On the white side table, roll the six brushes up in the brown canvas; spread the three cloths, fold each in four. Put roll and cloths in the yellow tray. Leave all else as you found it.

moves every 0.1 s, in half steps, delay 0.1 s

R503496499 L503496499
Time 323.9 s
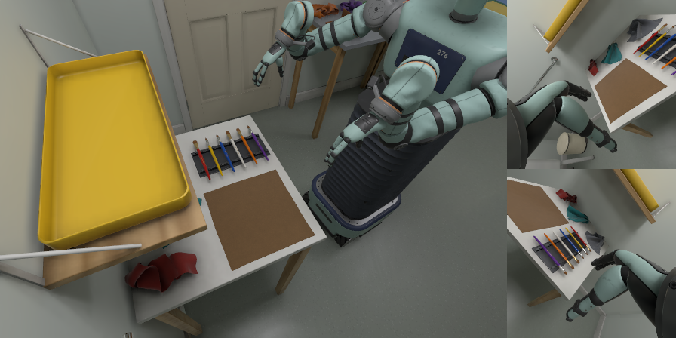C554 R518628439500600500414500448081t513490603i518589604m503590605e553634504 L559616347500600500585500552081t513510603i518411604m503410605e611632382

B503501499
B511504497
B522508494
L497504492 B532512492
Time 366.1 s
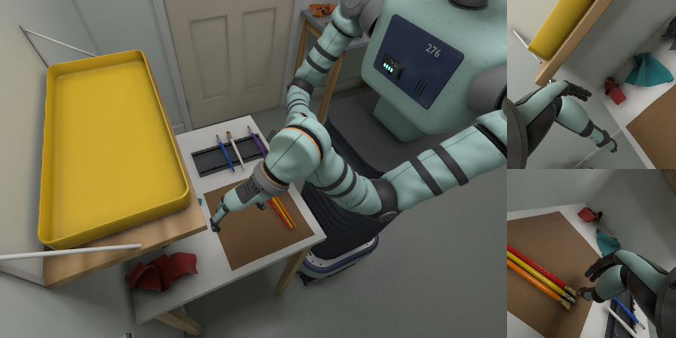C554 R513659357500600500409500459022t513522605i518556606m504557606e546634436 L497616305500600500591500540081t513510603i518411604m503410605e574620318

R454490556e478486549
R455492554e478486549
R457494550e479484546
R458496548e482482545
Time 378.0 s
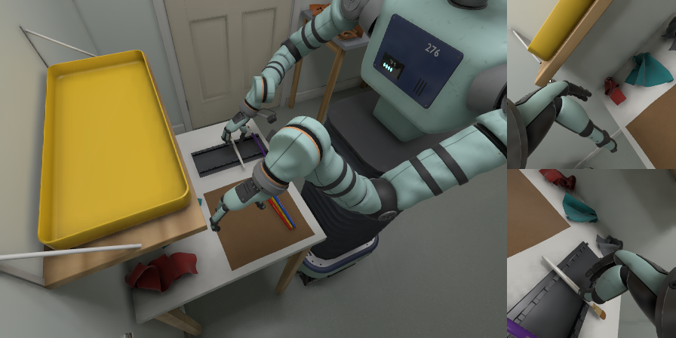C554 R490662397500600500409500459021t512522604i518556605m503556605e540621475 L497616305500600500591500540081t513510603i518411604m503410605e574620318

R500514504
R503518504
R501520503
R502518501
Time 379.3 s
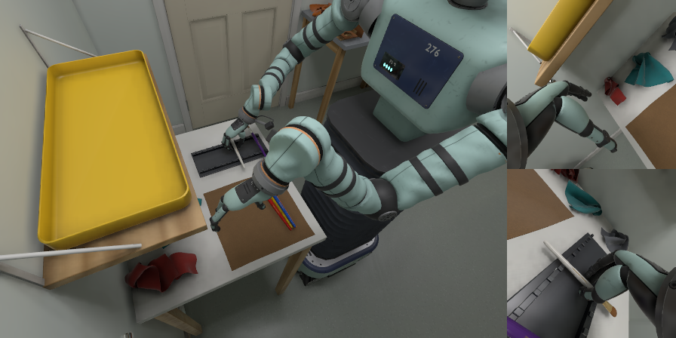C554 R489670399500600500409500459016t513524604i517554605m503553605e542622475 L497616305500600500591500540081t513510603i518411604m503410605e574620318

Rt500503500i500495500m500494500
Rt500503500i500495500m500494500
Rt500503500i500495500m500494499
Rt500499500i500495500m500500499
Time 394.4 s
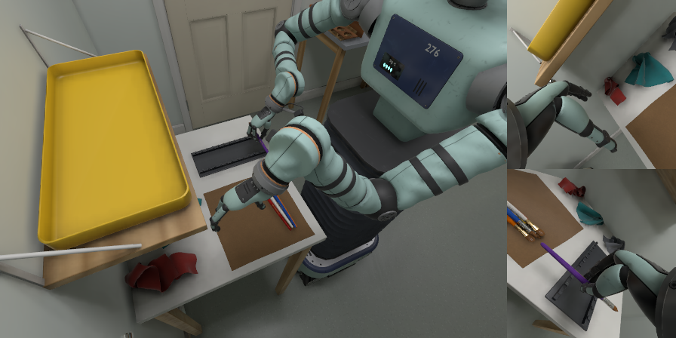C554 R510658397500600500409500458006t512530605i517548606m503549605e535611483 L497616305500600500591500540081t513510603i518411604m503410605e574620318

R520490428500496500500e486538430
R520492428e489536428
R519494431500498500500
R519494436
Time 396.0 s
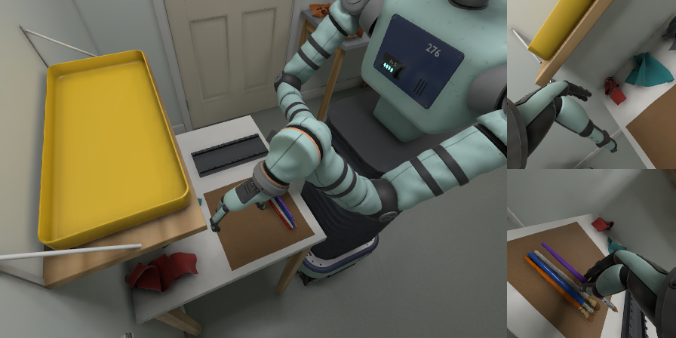C554 R523662346500600500412500452006t513530605i517548606m503549605e533627431 L497616305500600500591500540081t513510603i518411604m503410605e574620318

R504512497
R504514497
R503516499
R503516499
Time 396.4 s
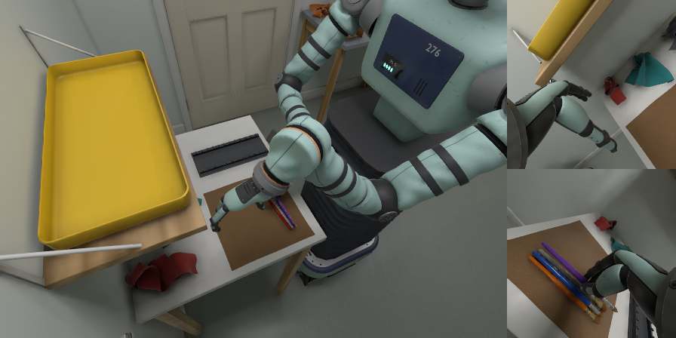C554 R523666345500600500412500452006t513530605i517548606m503549605e534627431 L497616305500600500591500540081t513510603i518411604m503410605e574620318

R503512499
R502506501
R500502500
hold
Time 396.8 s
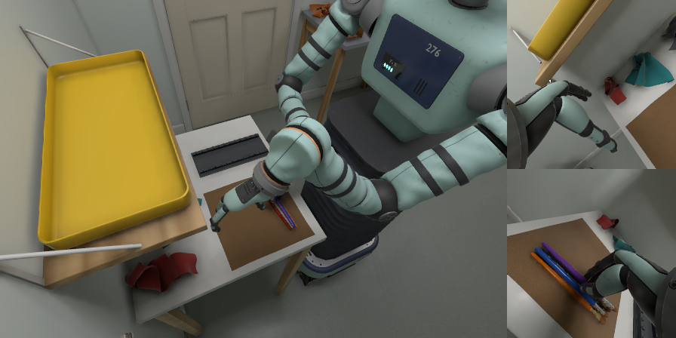C554 R523669345500600500412500452006t513530605i517548606m503549605e534627431 L497616305500600500591500540081t513510603i518411604m503410605e574620318

R502496501
hold
Rt501510497i500492497m500498499
Rt500503499i500497499m500499500
Rt500499500i500501500m500501500
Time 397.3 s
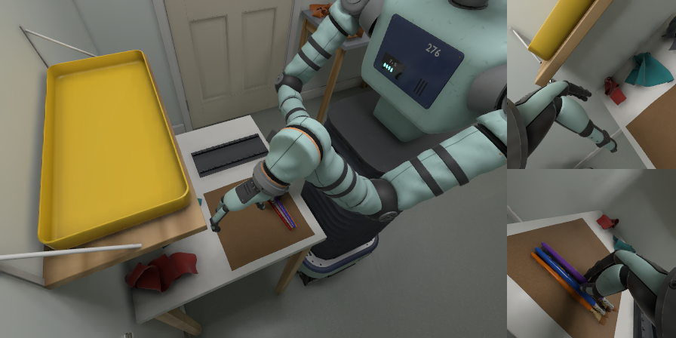C554 R523669345500600500412500452006t513530605i518548606m503549605e534627431 L497616305500600500591500540081t513510603i518411604m503410605e574620318

Rt500499500i500502500m500501500
Rt500499500i500502500m500502500
Rt500498500i500502500m500503500
Rt500494500i499506500m500506500
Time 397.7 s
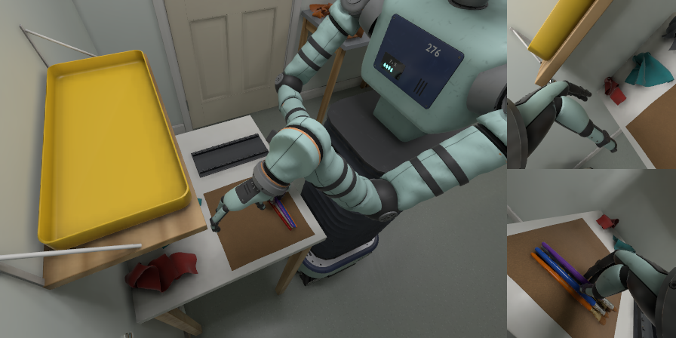C554 R523669345500600500412500452010t513528605i518551606m503551605e534627431 L497616305500600500591500540081t513510603i518411604m503410605e574620318

Rt500495499i500505499m500504500
Rt500497499i500503499m500501500
hold
hold
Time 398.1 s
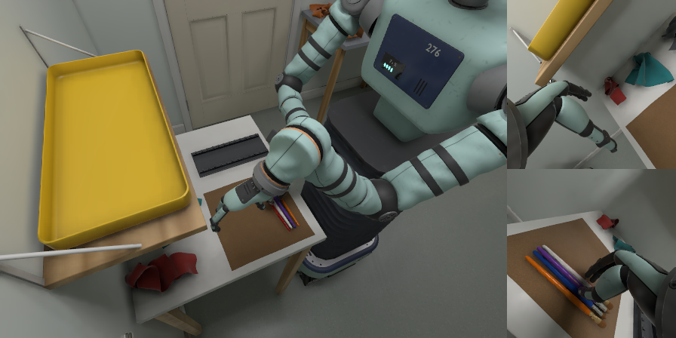C554 R523669345500600500412500452019t513524604i517555605m503555605e534627431 L497616305500600500591500540081t513510603i518411604m503410605e574620318

hold
Ri500499500
hold
hold
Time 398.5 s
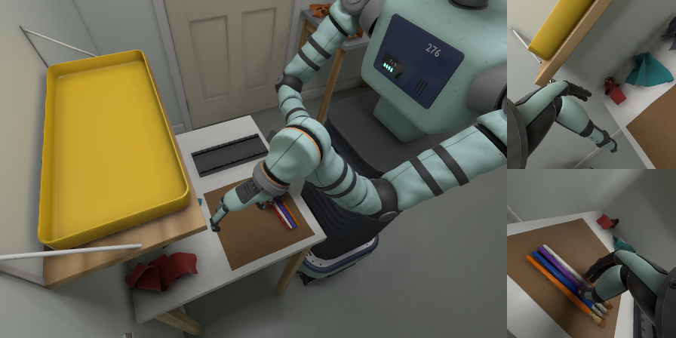C554 R523669345500600500412500452018t513524604i517555605m503554605e534627431 L497616305500600500591500540081t513510603i518411604m503410605e574620318

R502490501500502500500 L514502503t500495501i500505501m500506500e508506488
R502482501500504500500 L527506504t500489501i500511501m500511500e521514481
R502476501500506500500 L536510504t500489501i500512501m500512500e529520479
R501474503500506500500 L544516506t500488500i500512500m500512500e538524478
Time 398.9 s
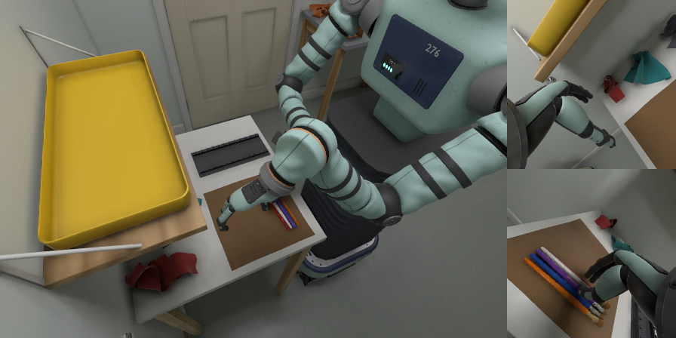C554 R523666345500600500411500454018t513524604i517554605m503554605e535628430 L501617306500600500591500540072t513503605i518419606m503418605e576622316

R501474503500506500500 L552522508t500489500i500511500m500512500e546526474
R501474503500508500500 L555526512t500488500i500511500m500512500e550524467
R501480503 L551528514t500487500i500511500m500512500e553520461
R500486504500504500500t500497500i500503500m500503500 L550530516t500489500i500511500m500512500e553516461
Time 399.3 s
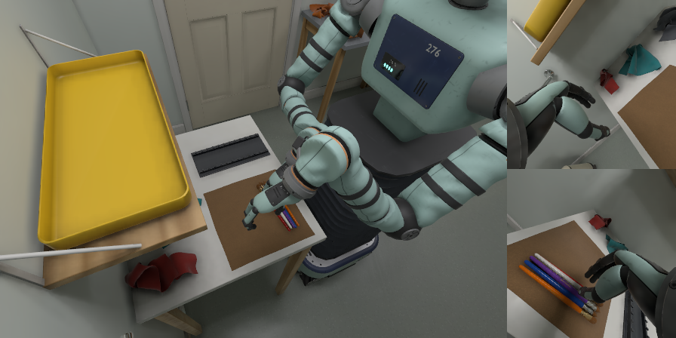C554 R523661345500600500409500458018t513524604i517554605m503554605e536628429 L512623308500600499591500541045t513490605i518433606m504432605e586627310

R499492511 L549532518t500491500i500506500m500505500e552518477
R498496521m500503500 L548536520t500497500i500505500m500504500e554524495
R497498537e492498534 L549542522i500502500m500501500e560524501
R498498548e491498545 L552546526t500495499i500506499m500504499e564522501
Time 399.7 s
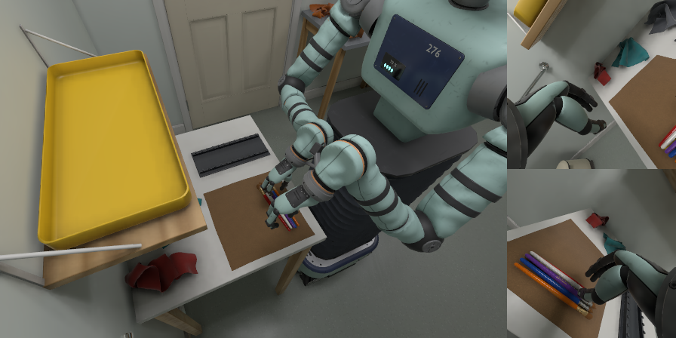C554 R522660349500600500409500459024t512521604i517557605m503557605e537629431 L522631311500600500591500541027t513481605i518441606m504441605e598632305

R497500555 L553550524t500498500i500501500m500501500e568518498
R496500558 L551552523e568514494
R497500559 L547552521i500498500
R497502555 L542552519
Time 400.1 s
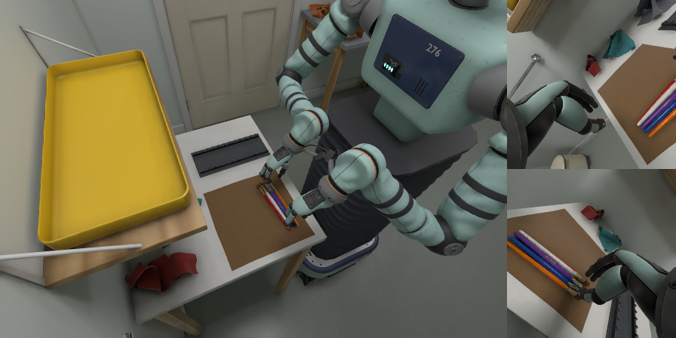C554 R521660361500600500409500459024t512521604i517557605m503558605e535629443 L534643317500600500591500540023t513479605i518443606m504442605e614636305

R498502544 L535548515
R499502533 L530546512
R501506525 L522544509
R503510517 L516542508
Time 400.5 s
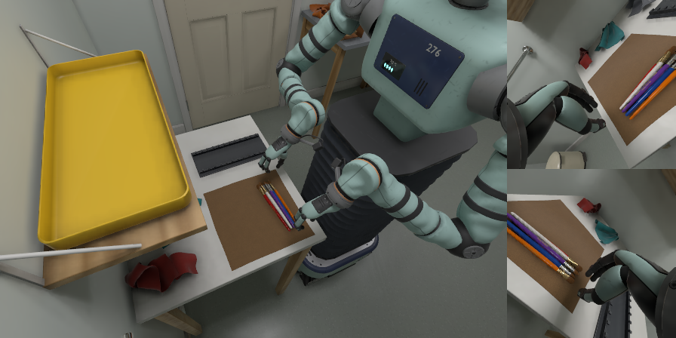C554 R521661370500600500409500459024t512521604i517557605m503558605e536628453 L541654320500600500591500541024t513479605i518443605m504442605e626637303

R503514513 L514540507e523494489
R503518513 L513538506e520494487
R501520512 L511536505e515496492
R502520510 L508532506e513498496
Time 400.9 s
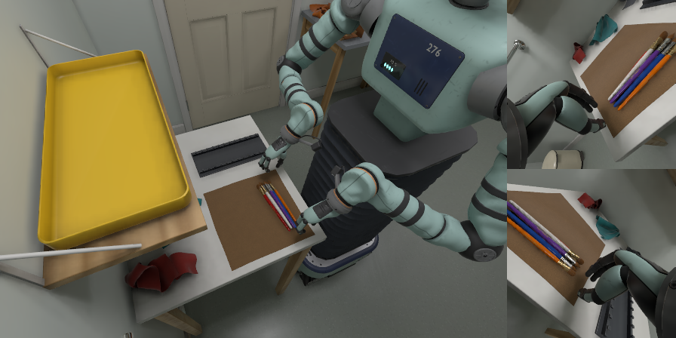C554 R521665373500600500409500459024t512521604i517557605m503558605e537627457 L543664321500600500591500540024t513479605i518443605m504442605e631636301

R502516505 L506524505e510498498
R503512504 L505516503e505500498
L504506502e504500497
hold
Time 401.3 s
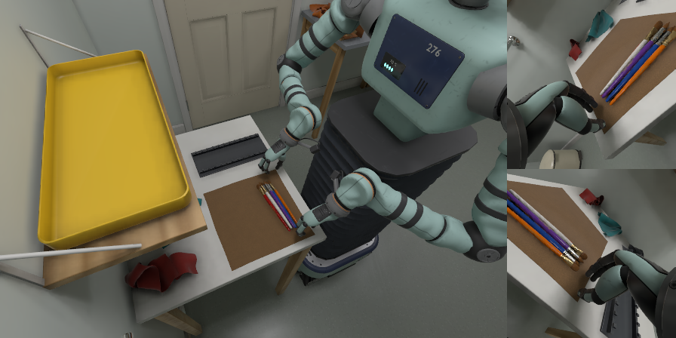C554 R521669374500600500409500459024t512521604i517557605m503558605e537627458 L544669322500600500591500540024t513479605i518443605m504442605e633635301

L502498501
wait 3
L502496501
L502494501
hold
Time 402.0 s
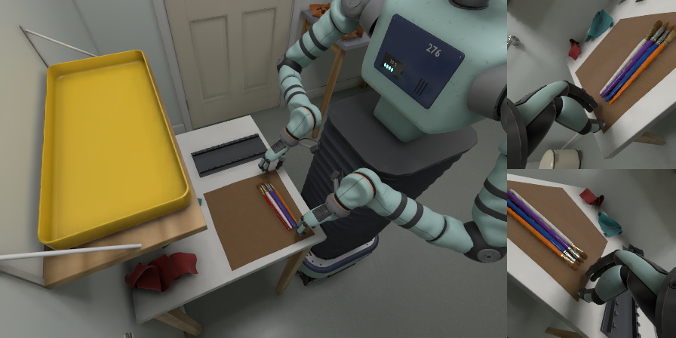C554 R521669374500600500409500459024t512521604i517557605m503558605e537627458 L545669322500600500591500540024t513479605i518443605m504442605e633635301

hold
hold
R502502501 L502502501
R502506501499500502500 L502506501499500502500
R502510501498500504500 L502510501498500504500
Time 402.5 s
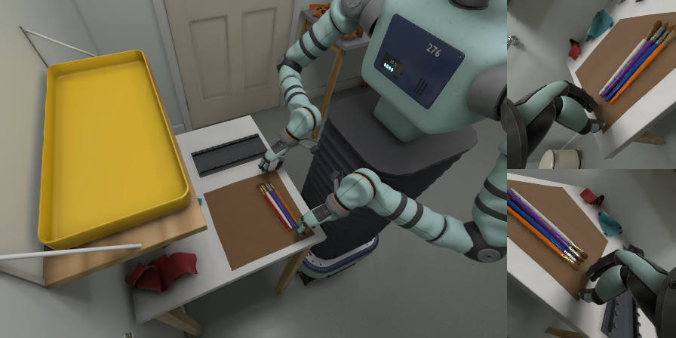C554 R521670374500600500409500459024t512521604i517557605m503558605e537627458 L545669322500600500591500540024t513479605i518443605m504442605e633635301

R502512501 L502512501
R502510501499500502500 L502510501499498502500
R502508501 L501508503
R502502501499500502500 L501504503499500502500
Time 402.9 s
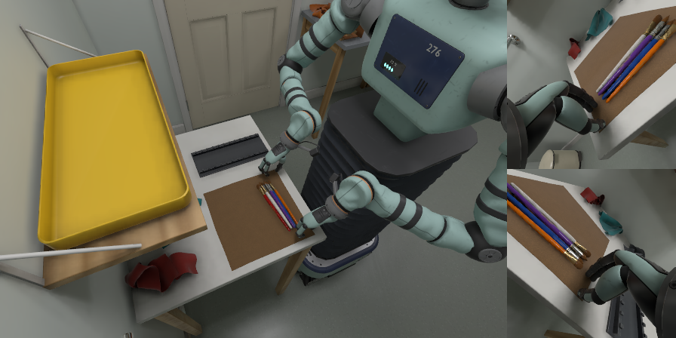C554 R521673374498600499409498459024t512521604i517557605m503558605e538627459 L545672322498600499591502541024t513479605i518443605m504442605e634635301

hold
hold
R500498500
R500500500 L502498501
R502500501 L502502501
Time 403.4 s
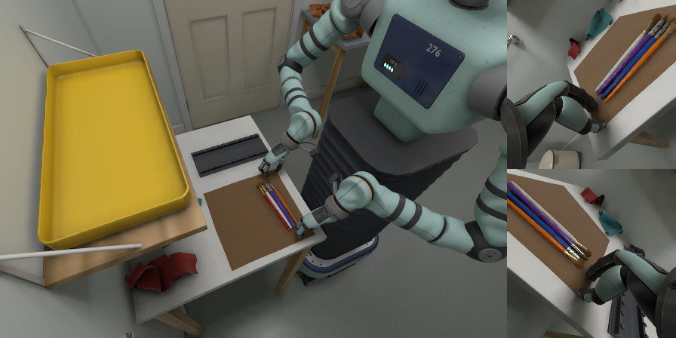C554 R521673374498600499409498459024t512521604i517557605m503558605e538627459 L544673322498600499591503541024t513479605i518443605m504442605e634635301

R502500501
L502502501
R502500501 L502502501
R502502501 L502504501
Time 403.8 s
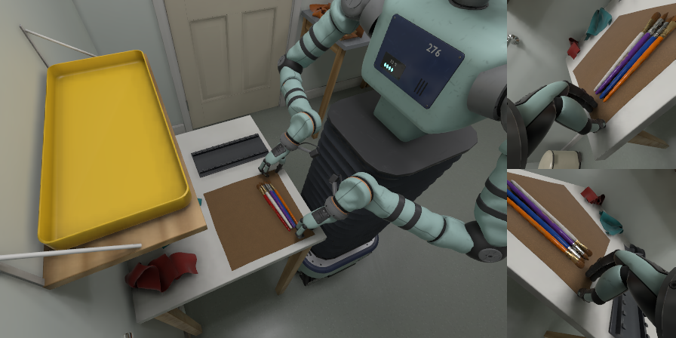C554 R521674374498600499409498459024t512521604i517557605m503558605e538627459 L545674322498600499591503541024t513479605i518443605m504442605e635635301

R500502500
R500504500 L500502500
Lt500501500
R500502500
Rt501500501 Lt500501500
hold
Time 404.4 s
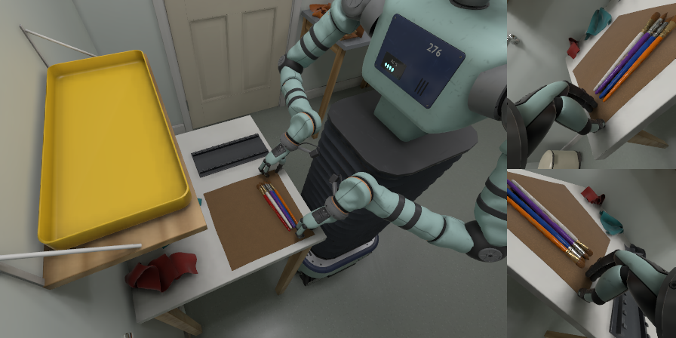C554 R521674374498600499409498459024t512521604i517557605m503558605e538627458 L545674322498600499591502541024t512479604i518443605m504442605e634635301

Rt501500501
Lt501501500
hold
R500504500501500498500 L501502498501500498500
R500502500503500495500t501499500 L501502498503500495500
R500502500503500495500 L500500500503500495500t500502501
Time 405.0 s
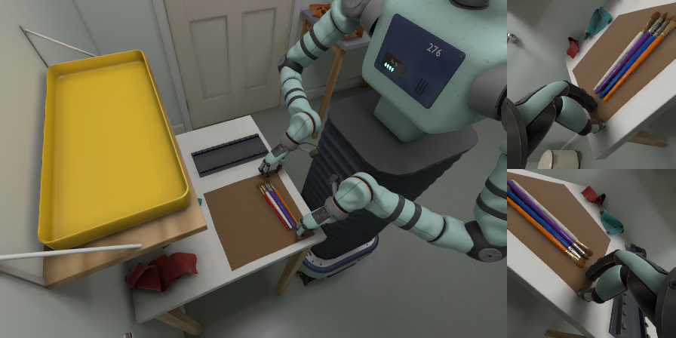C554 R521674374500600499409499459023t512521605i517557605m503558605e538627458 L545674322499600500591501541024t513479604i518443605m504442605e634635301

R500502500502500496500 L500502500503500495500t500501501
hold
R502502501501500498500 Lt500499500
R502504501i500501500 Li500499501
Rm500501501
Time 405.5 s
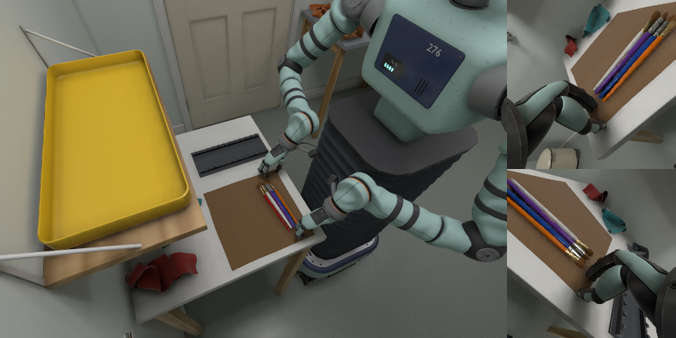C554 R521674374502600501409502459024t513521605i517557605m503557605e537627458 L544674322502600501591498541025t513480605i518443605m504443605e633635301

Ri501502501
hold
Li501498500
hold
R502504501t500501500i500501501 Lt500499500i501500500
Rt500508498i500496499m500498499 Lt500494499i500504500m500501500
Rt501514497i500492498m500496499 Lt500498500i500501500
Rt501516495i500490497m500495498 Lt500493498i500503499m500502499
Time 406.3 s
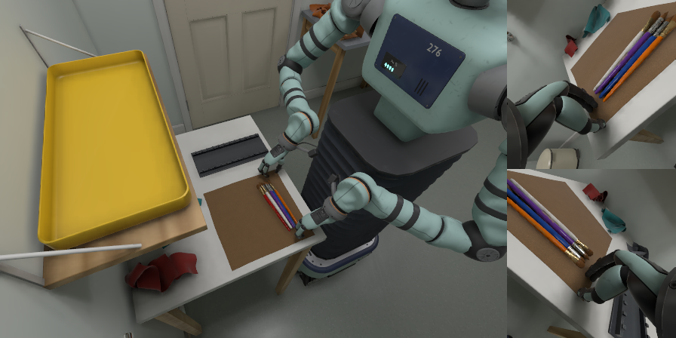C554 R521674374502600501409502459022t513522604i518556605m503557605e537627458 L544674322501600501591498541023t513478605i518444605m504443605e633635301

Rt501514496i499491498m500495499 Lt501489497i499507498m500504499
Rt501513495i499491497m500495499 Lt501481494i499511497m500506499
Rt500505498i500496499m500497500 Lt502479492i499513496m500507498
R504500502t499488504i501506502m500504502 Lt502483493i500511496m500506498
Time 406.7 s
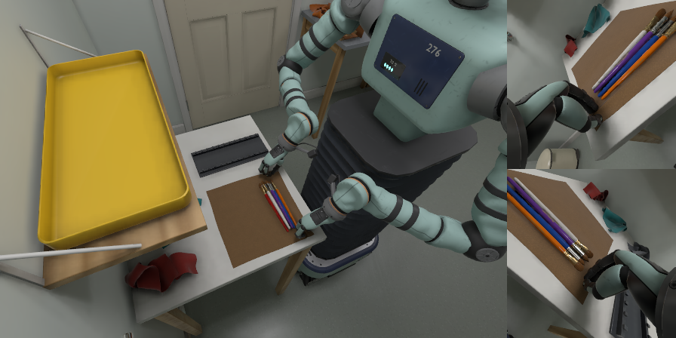C554 R521674374502600501409502459000t514538600i517547603m504550603e537627458 L544674322502600501591498541006t514467602i517450603m504447604e633635301

R504502502t500495503i500501501m500502502 L502500501i500510496m500505498
Rt499491504i500505502m500502502 L502500501t499513505i501495503m500497503
R502504501t500502500i500502501m500501501 L502502501t500509504i500497502m500496503
Rt501512496i500495499m500497500 Lt501499500i500503499m500500501
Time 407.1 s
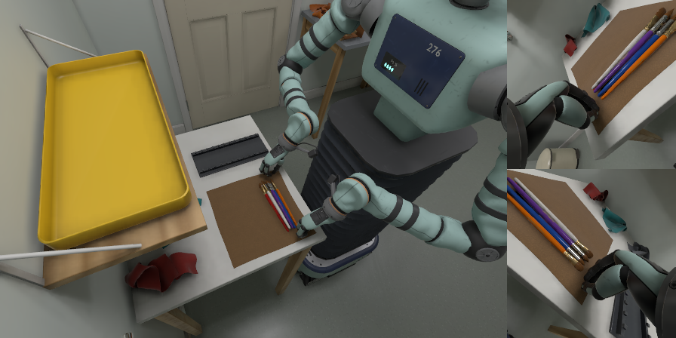C554 R521674374502600501409502459003t513533603i517547603m504550604e537627458 L545674322502600501591498541000t513460600i518453603m504452603e633635301

Rt503521490i499488495m500494498 Lt500503501i500496501m500498501
L500502500t500497499i500501500m500500501
R502502501t502513494 Lt501492497i499504499m500501500
Rt503509496i500492497m500498500 Lt501486494i499507497m500503499
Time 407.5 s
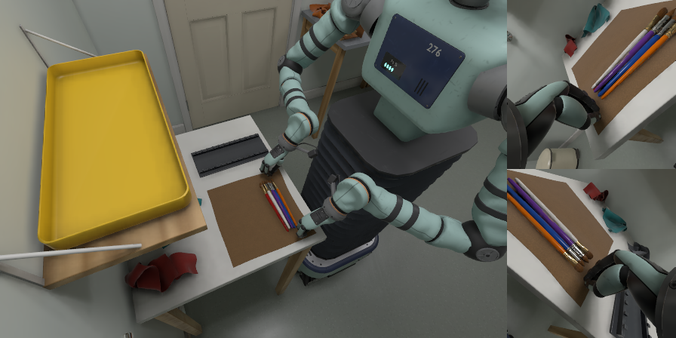C554 R521674374502600501409502459000t512541600i517545603m504546603e537627458 L544674322502600501591498541000t513465602i518454603m504452603e633635301

Rt502490505i501505503m500502503 Lt502485493i499508496m500504498
Rt502493503i501505502m500503502 Lt503484492i500510495m500504498
R500498500t502503500i500499500m500500501 L500498500t500508503i501498502m500499502
Rt503515494i500493497m500497499 Lt501501501i500500501m500498502
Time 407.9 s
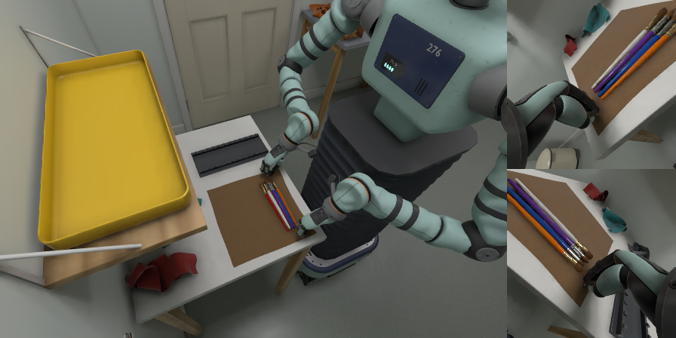C554 R521674374502600501409502459000t512536603i517546604m503546604e537627458 L544674322502600501591498541000t512460601i517455603m504454602e633635301

Rt503518492i500490496m500495498 Lt502491497i499507498m500502500
Lt504480490i499512494m500506497
hold
Rt501495503i500502502m500500502 L502498501t501505503i500499502m500500502
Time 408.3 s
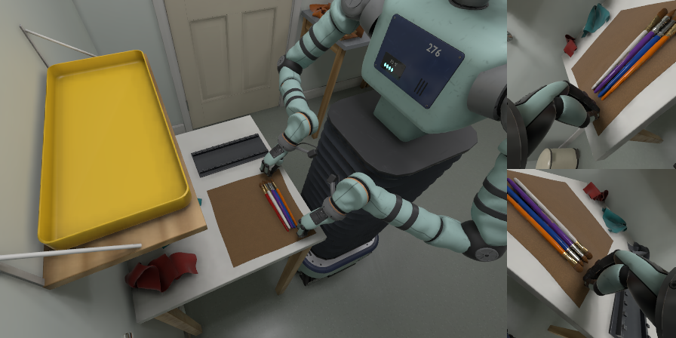C554 R521674374502600501409503459000t512541602i518545604m503545603e537627458 L544674322502600501591498541000t512460602i517455604m504455603e633636301

R503496499t501497503i499500502m500498502 L502496501t501505504i500500502m500501502
R502494501i499499501m500497501 L503494499t501503503m500502501
R502492501t500503500i500496500m500495500 L500492500t501498501i500504500m500504500
R502490501i500494500m500494500 L500488500t501495500i500505499m500505500
